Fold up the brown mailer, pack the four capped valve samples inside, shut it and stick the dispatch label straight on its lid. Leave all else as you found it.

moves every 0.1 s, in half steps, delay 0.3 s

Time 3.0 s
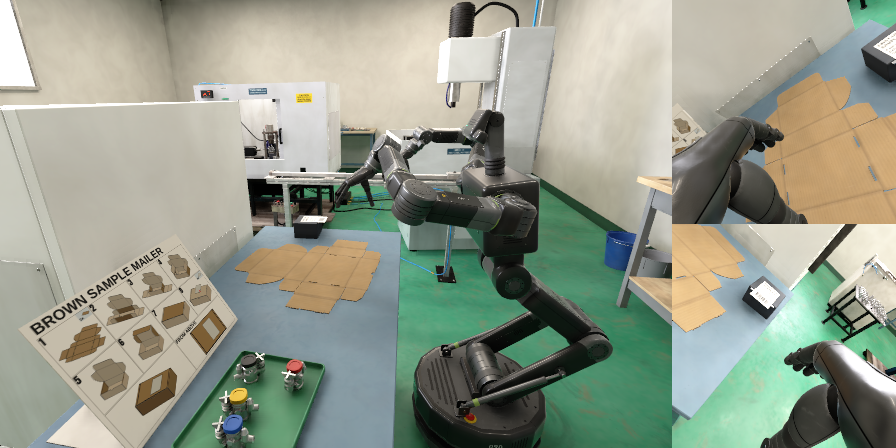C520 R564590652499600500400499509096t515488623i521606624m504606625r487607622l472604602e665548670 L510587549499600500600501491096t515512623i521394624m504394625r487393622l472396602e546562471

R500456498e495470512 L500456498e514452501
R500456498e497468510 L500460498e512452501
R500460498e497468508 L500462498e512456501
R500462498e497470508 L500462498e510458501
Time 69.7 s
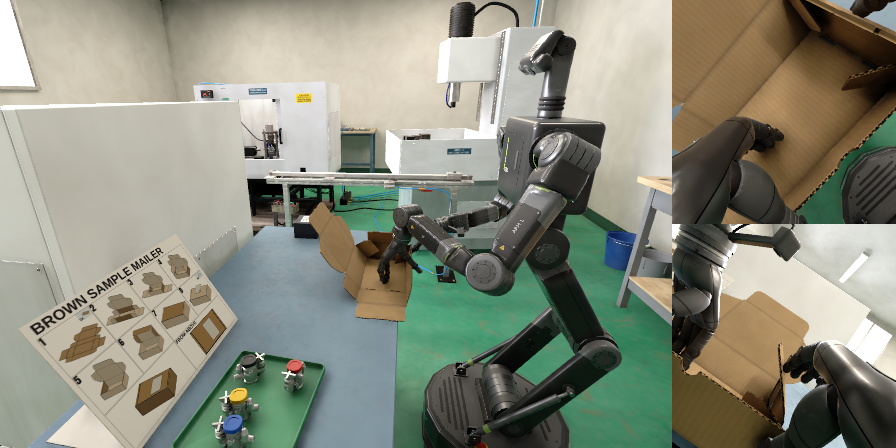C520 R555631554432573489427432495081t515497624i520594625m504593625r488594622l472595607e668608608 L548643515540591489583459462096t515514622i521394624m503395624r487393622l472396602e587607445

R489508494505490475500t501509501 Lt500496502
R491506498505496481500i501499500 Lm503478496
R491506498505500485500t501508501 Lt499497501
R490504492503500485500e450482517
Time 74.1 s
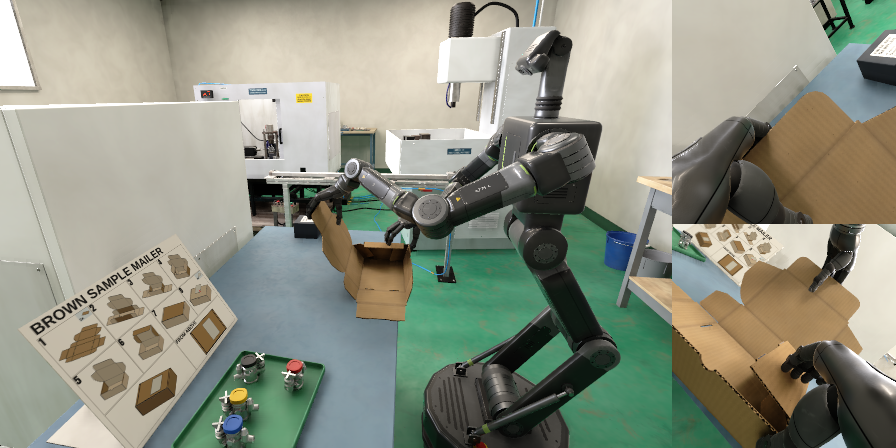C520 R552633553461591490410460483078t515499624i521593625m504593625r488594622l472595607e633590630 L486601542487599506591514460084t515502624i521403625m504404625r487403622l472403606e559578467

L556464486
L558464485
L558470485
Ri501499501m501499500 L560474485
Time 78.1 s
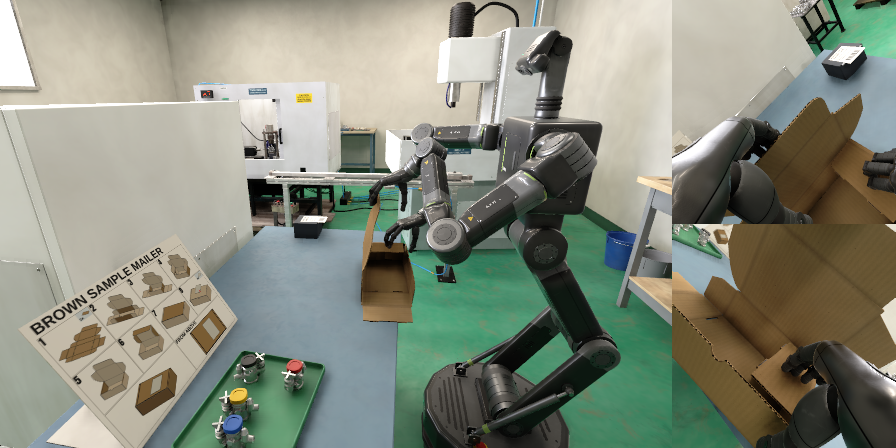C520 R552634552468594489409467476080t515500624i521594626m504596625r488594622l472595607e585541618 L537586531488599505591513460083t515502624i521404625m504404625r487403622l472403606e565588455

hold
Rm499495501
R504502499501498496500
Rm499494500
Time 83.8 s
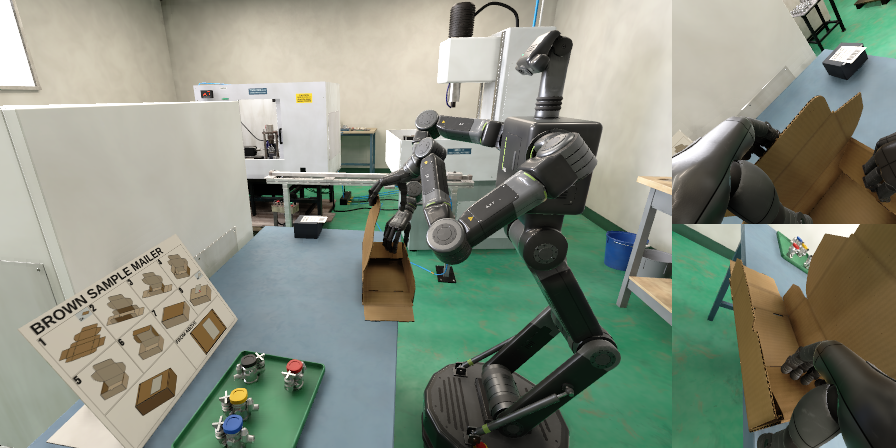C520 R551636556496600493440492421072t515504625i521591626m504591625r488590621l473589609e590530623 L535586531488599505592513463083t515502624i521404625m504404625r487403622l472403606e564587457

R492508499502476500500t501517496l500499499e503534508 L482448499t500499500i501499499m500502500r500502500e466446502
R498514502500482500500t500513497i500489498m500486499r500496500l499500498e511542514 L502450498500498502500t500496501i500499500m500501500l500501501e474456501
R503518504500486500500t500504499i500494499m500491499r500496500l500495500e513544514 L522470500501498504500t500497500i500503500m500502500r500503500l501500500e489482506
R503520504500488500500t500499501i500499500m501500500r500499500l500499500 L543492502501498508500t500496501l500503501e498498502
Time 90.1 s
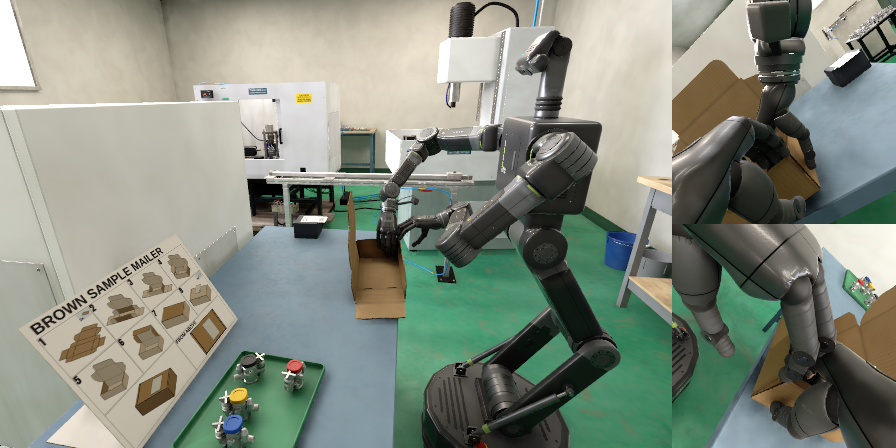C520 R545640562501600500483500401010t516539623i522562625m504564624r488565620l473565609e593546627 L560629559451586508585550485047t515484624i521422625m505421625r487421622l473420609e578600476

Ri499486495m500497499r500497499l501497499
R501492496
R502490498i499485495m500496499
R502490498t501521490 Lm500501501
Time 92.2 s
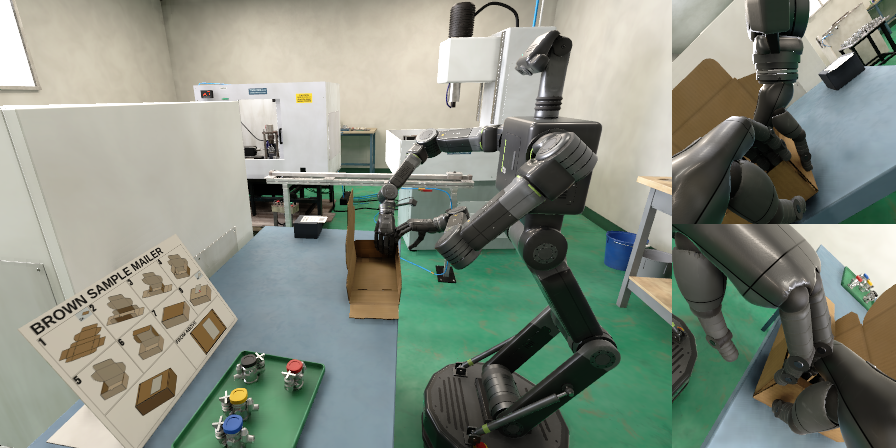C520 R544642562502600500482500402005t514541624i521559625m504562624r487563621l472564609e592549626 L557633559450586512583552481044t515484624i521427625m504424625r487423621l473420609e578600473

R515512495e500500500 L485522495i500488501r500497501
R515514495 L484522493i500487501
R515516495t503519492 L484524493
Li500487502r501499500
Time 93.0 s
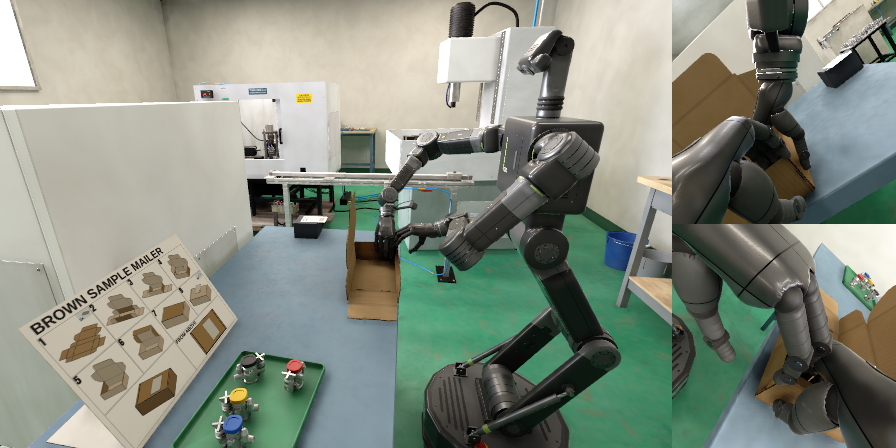C520 R544645562501600499482500402004t513541623i521559625m504561624r487563621l473563609e592551625 L558636559449585512583553481047t515484624i521425625m504420626r487420622l473420609e579601472

R513516495 Lm501504499
R513518495 L479520494i500484500m501505499r501502499
R513522495 L479522494
R515524495 L480524493i500483501m501505500
R514526497 Li500482501m501506500
R514526497 L479524496m501507499r500503500
R513526495 Li501482500m501508499
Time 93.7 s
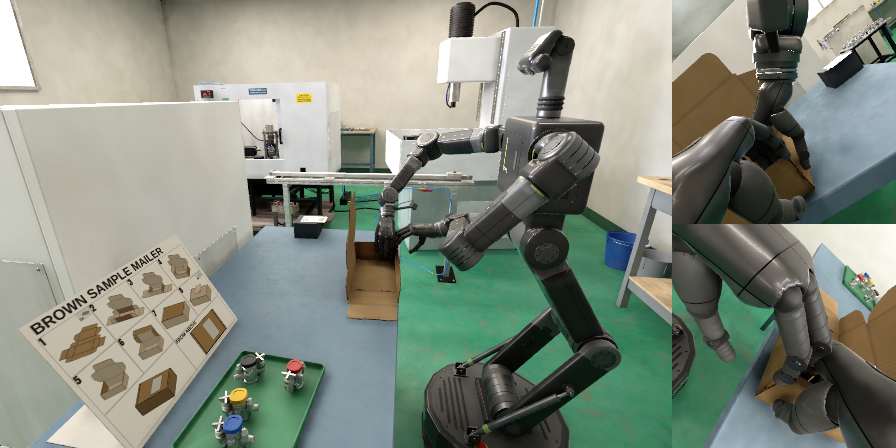C520 R544645562501600499481499402004t513541623i521559625m504561624r487563621l473563609e592551625 L558636559448585513583553481047t515484624i521425625m504419625r488420621l473420609e579601472

Lm501509499
Li501481500r501504500
Lm501510498
R514522497t504516494i500491497m501498500 L480522493i501480500r501505500
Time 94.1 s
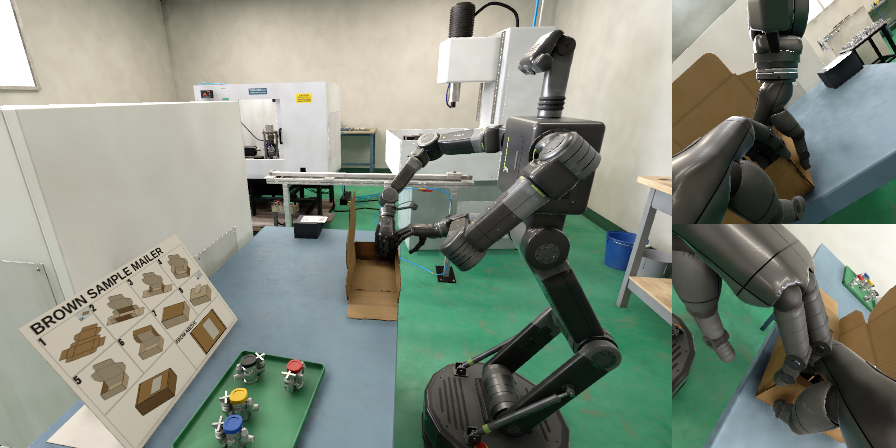C520 R544645562501600499481499402004t513541623i521559625m504561624r487563621l473563609e592552625 L558636559448584513582554481047t515484624i521425625m504419626r487420622l473420609e579601472

R514518497t504514495i500492498 L485518495i501479500m501511498
R513510495t504512496i500493498m500499500 L489514494e493496497
R513504495t504511496 L493510493i500479499r500506499
R511500496t503510497i499494498 L497508492i500479499m501513497
R506500497 Li500478499r500507499
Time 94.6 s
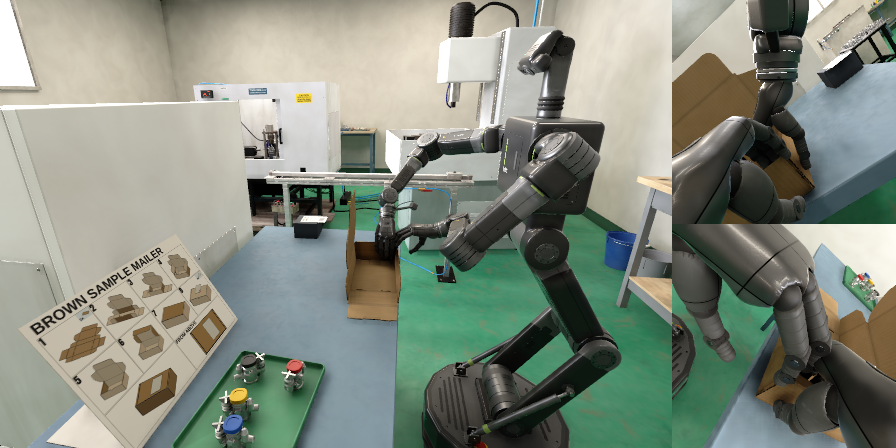C520 R544645562501600499482499402005t513541623i521559625m504562624r487563621l473563609e592551625 L558636558448585512583553481048t515484624i521424626m504419626r488420622l473420609e579601472

R499498496500502502500t503509497 Lm501514496
R493498495r501500500 Li500478498m501515496r500508499
R489498496500504502500i500494498 Lm501516496
R486496499502504502500i500495498m500499500r500499500l499499500 Lm500517496r500509499
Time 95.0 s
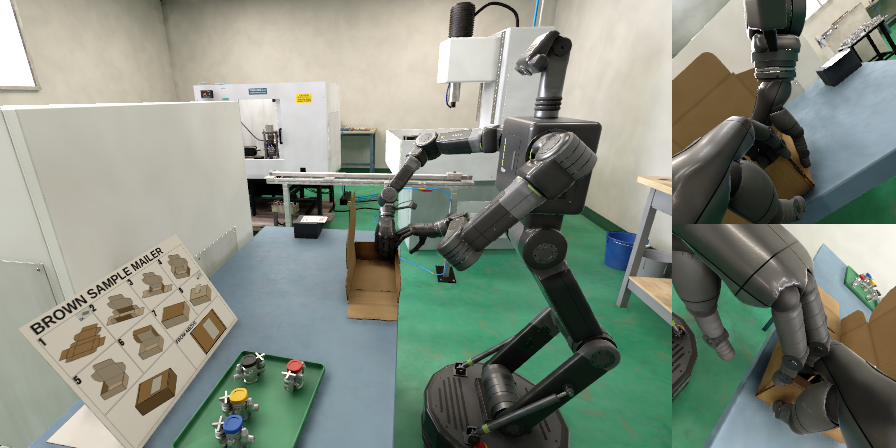C520 R544645562502600499481500402006t513540624i521560625m504562625r487563621l473563609e592551625 L558636558450586512583552480048t515484624i521423626m504418626r488420622l473420609e578601472

R482494501502506502500i500496499r500499500l499499500 Lm500518496
R480494502500506502500l498499500e490492492 Lm500519495
R482496501500506502500t501510497e495494495 Li500480499m501520495r500510499
Ri500497499 Li500481499m501521495
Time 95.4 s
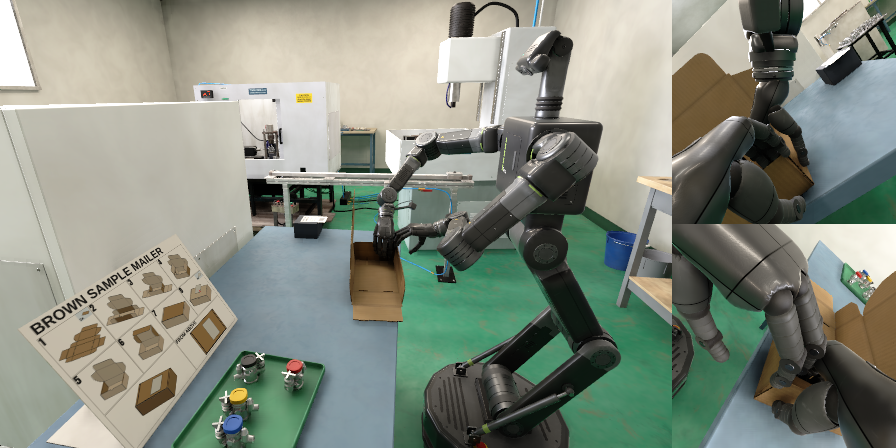C520 R542645561501600500479500402006t514539624i521559625m504562625r488564622l474565609e591551624 L557637558450586511584551480050t515484624i521421625m504418626r487420622l473420609e578600472

Lm501521494r501510499
Rt499510496 Lm501522494
Li500482499m501523493r501511499
R492500503500502498500t499513495i500496499 L503504495m501524493
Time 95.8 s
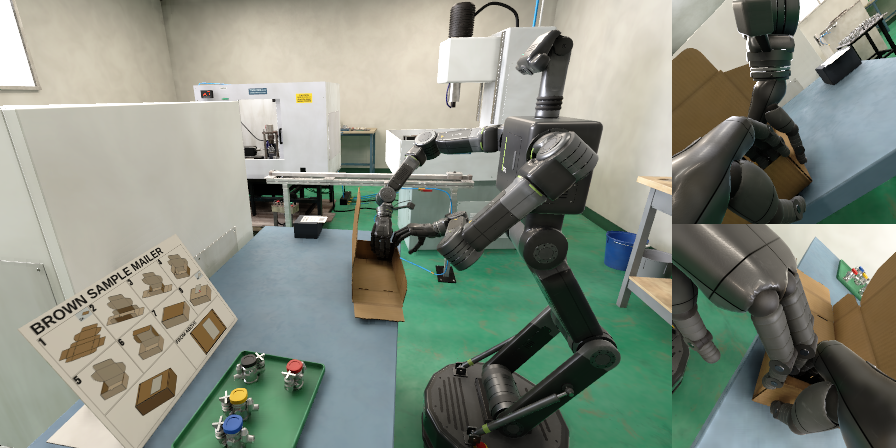C520 R540644561501600500478500403007t515539624i521558625m504562625r488564622l474566610e590550623 L557637558450586511584551480050t515484624i521421625m504418626r487420622l473420609e578600472

R491502504498502490500t499517494i499494498m501497499r500497499 L503494495r500511498
R490506502499502482500 L501484496i500482499m501525492r500511498
R490508502498504480500l497496500 L502478498
R492510501499502482500l499497500e493530483 L502480500i500508501m500516494r500496501
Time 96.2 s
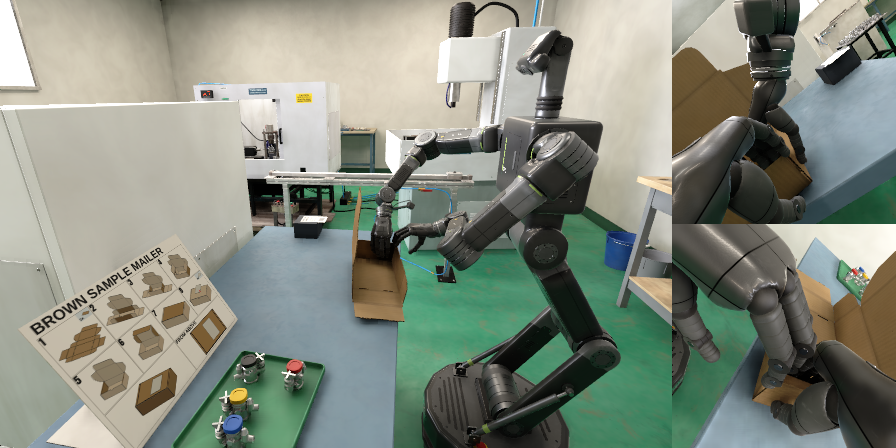C520 R540644561504600499478500402006t515539624i521558625m504562625r488564622l474566610e590551623 L557636558451586511584551480049t515484624i521420625m504419626r488423622l473420609e578600472

R494508501500502490500 L506484501i500516501m500512495r500492501
Ri500492497l501496499 Li500516501m499487505r500492501
R504502499t499515494l501497499 Lm499483506
Lm500483505
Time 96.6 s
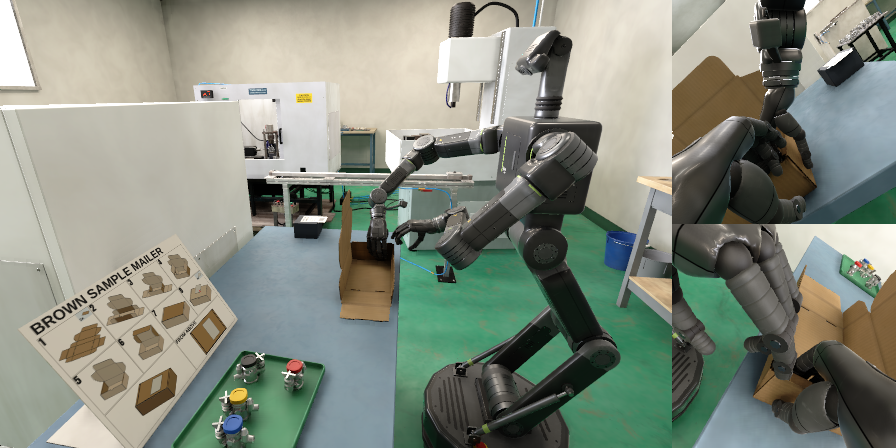C520 R539645561516599498477501403005t514541624i521560625m505562625r488563621l472564610e588555620 L557632558452587511585550481041t515484624i521414626m505442618r488426621l473420609e577599472

R504502499500500498500t499518492i500490497m500496498 L497500496t500502500i500499500m500490502r500497500l500498500
R502502500499500496500t499519492l501499500 L489500494500502500500m500494501
R502502500499500494500 L480498489500504500500t500503500i500497499m500496500r500497500l500497500
R502502500501500494500 L475498488500506500500i500498500m500497500r500497500
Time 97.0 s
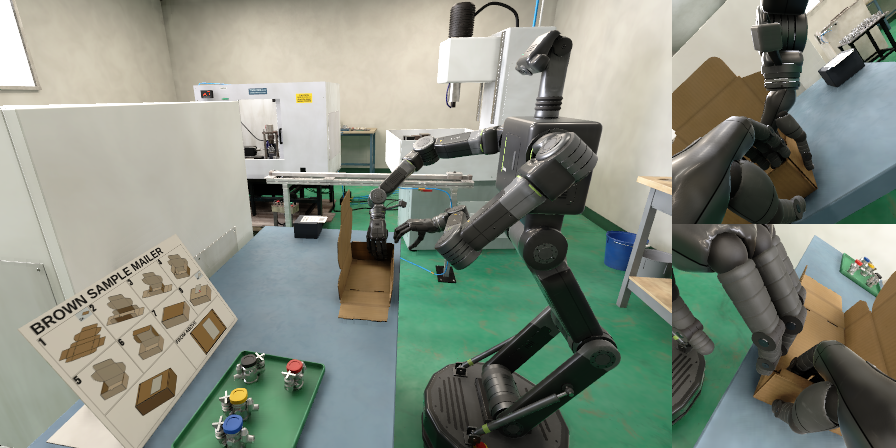C520 R539645561516599498477501403005t514541624i521560625m505562625r488563621l472563609e588555620 L556632558452587511585550481047t515484624i521422626m504423625r488422621l472419609e577599472

R502502498501500494500i499489496 L478500490500506500500t500502500e482488481
R502502500501500494500 L485506495i500499500e490492490
R502502500499500494500 L493512497e497498496
hold
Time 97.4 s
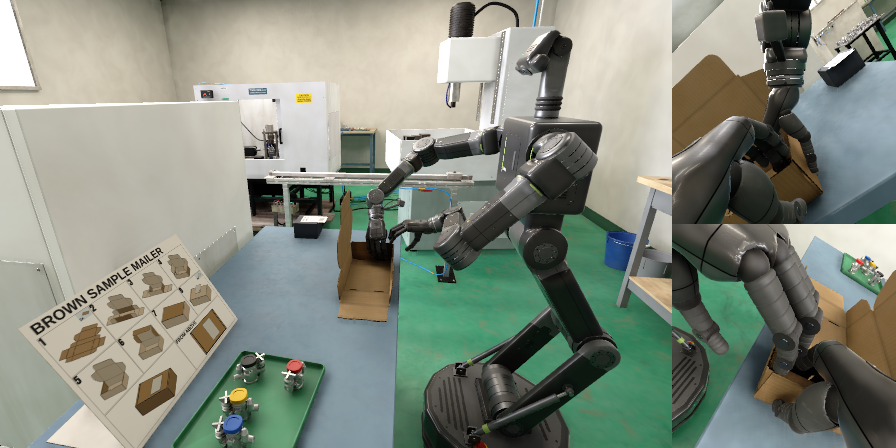C520 R539645561520598497477502403005t514541624i521560625m505562624r488563621l473563609e587556618 L552632556452587512584550478053t515487624i521419626m504419625r488418621l472416609e574598468

hold
hold
R502504500 L502504498
L502510498
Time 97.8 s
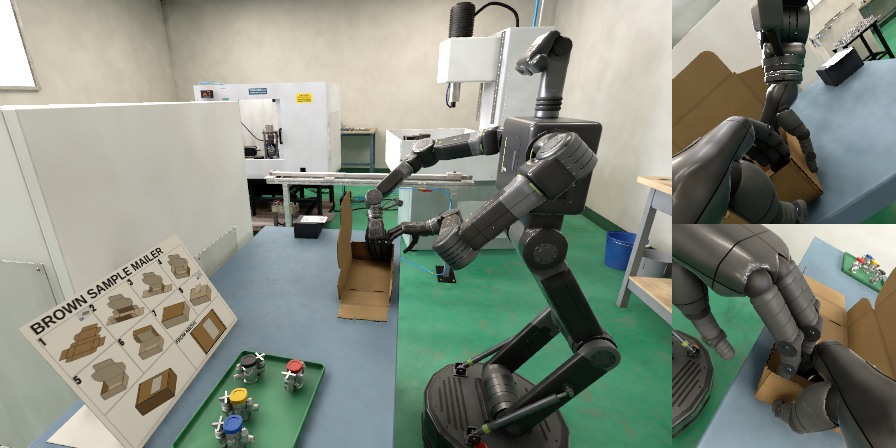C520 R539645561523597496477502403005t514541624i521560625m505561624r488563621l473563609e587557617 L551634556452587513584550477054t515488624i521418625m504419625r488418621l472416609e574597468

R504506499 L502516498
R502508500 L500520498i500502500
R502510500 L499522496i500504500
L497526496i500506501
R502510500 Li500508501
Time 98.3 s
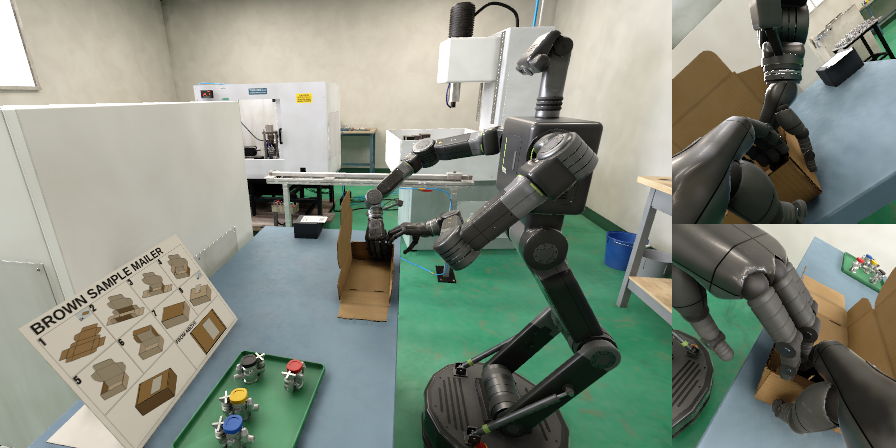C520 R539646561522597496477502403004t514541624i521560625m505561624r488563621l473563609e587557617 L551635556451586513583551478056t515488624i521415625m504419625r488418621l472416609e575598468

L495522495i501511501
Rt498518492 Li501513501
Li501514500
Rt499522490i499488496m500495499r500498499l501498499 L495518495i500515500
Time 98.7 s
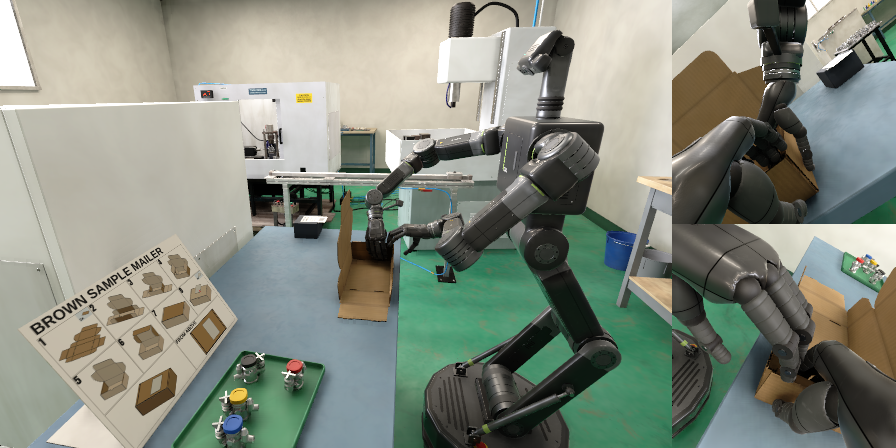C520 R539646561522597496477502403004t514541624i521559625m505561624r488563621l473563609e587558617 L552636557450585514582552478058t515488624i520411625m504419625r488418621l472416609e575599468

R502508500t500526487i499485494m500494498r500497499 L495506495i500517500
R502504500t500527486 L497494494i500517500
R502502500l500499500 L501482496497502494500i500517499
R504500499 L507474493i500515499e487488494
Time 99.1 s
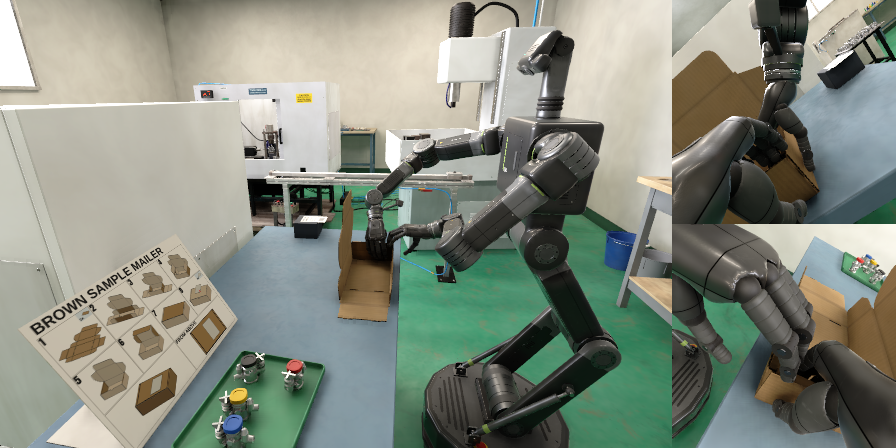C520 R539646561522597496477501403004t514541623i521559625m505561624r488563621l473563609e587558617 L551636556449585514582553478057t515488624i521412625m504419625r488418621l472416609e575598468

R518500497502502500500 L520472474499502494500i500508499
R531500494 L530474456498500490500t500499500i500495500r500501500
R539500493 L539476444498500490500i500490501
R541500490 L539478444496500491500i500491501m500501500
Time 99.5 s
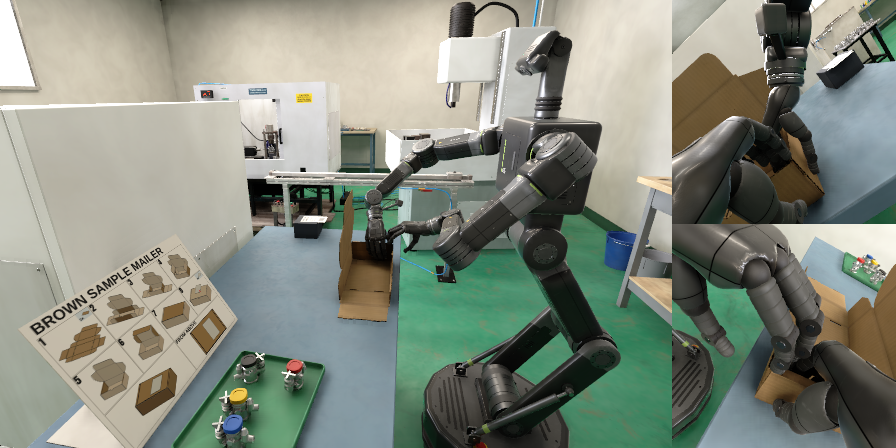C520 R539646561523597496477502403004t513542623i521560625m505561625r488563621l473564609e588557618 L552632555452587513583550476049t515488624i521430625m504419625r488418621l472416609e573597466

R541500490 L539478444496500491500i500495500e499498464
R539500493500502500500t499525487i500483493m500493497l499499500 L539480446496498491500l500501500e500498465
R537500493 L537480444499498492500e502498465
R535498493t499523488i500485494m500494497e506486511 L534480443498500490500
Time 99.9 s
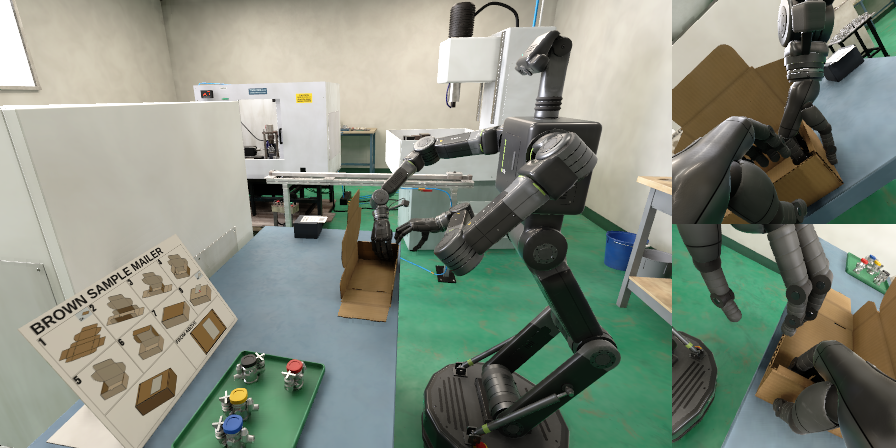C520 R546646560523597497477502403004t513542623i520561625m505561625r488562621l473562609e591555622 L559627544458590512587543475052t515487624i521421626m504419625r488418621l472416609e573597457

R523498494t498521490i499487495m500495498r500499500l500499500 L512488435496500491500
R509498492500502500500t498515494i499491497m500496499 L490498425496498491500i500499500l500499500
Rt499505498i500497499m500499500 L479502420499498492500e500470411
R499496494500502500500t500499500i500501500m500501500r500501500l500501500 L477502421499500492500t500501500m500499500e501462408
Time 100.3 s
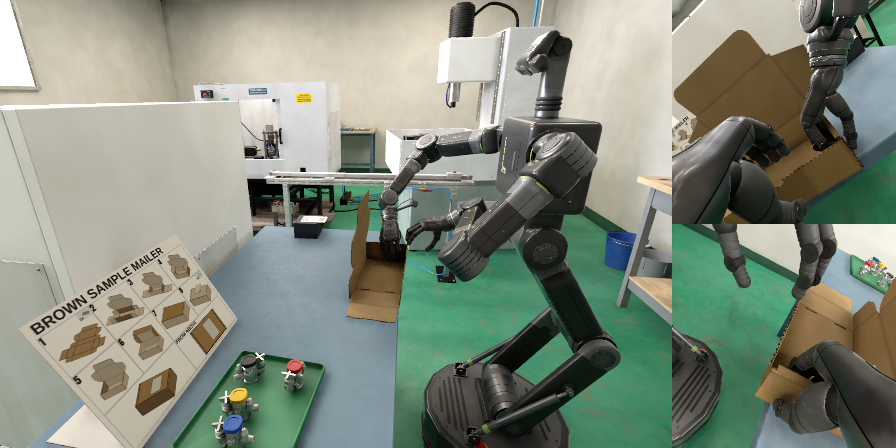C520 R554646559523597496475502403004t513542623i522560625m504561624r488562621l472562609e592553625 L567623532465593511590537475052t515487624i521420625m504419625r488419621l472417609e573596447

R499496494i500502500l500502500 L477502421496500491500e508458409
R501496494500502500500t500501500i501500500l500501500 L479502418496500491500r500499500l500499500e514454408
R501492496t500501500i501500500r500501500l500501500 L479500420498500490500e518448409
R502488498502502502500t500499500i500502500m500502500r500503500l500503500 L479502420498498490500t500501500i500499500m500499500e522446412
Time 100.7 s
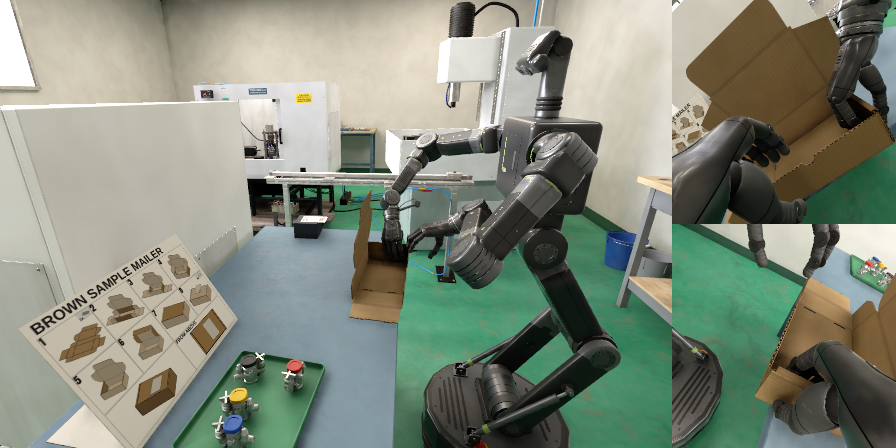C520 R554645558523597496474502403007t513540624i521561625m504562625r488563621l472562609e592552625 L562624515470595508592531475053t515487624i521419625m504419625r488419621l472416609e574589428

R502480498501502506500t501488500i499508500m500508500r500508500l500507500 L479502420499498492500e529442417
R503474495501502508500t501491500i499502500m500503500r500501500l500501500 L479502420499500492500r500499500e536436420
R500462498500500512500t501490500i500505500m500506500r500505500l500504500 L480500422496500491500
R496452501499500516500t501493501i500503500m500504501l500504500 L479500420496498491500t500501500i499499500m500499500l500499500
